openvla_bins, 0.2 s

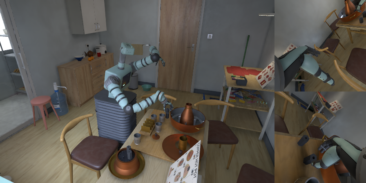R 281 173 1559, 1 91 42, 94 -16 30, 38, tips 12 14 105, 18 65 105, 3 65 105. L 269 -310 2001, 1 91 42, -88 -19 43, 81, tips 13 10 103, 18 -89 104, 3 -90 105. Base. Camera 1658, -1 -91 -42

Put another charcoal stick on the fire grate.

128 143 135 128 128 128 120 128 128 128 128 128 128 128 128 128 128 128 128 128 128 128 255 128 128 128 128 128 128 128 128 128 128 128 128
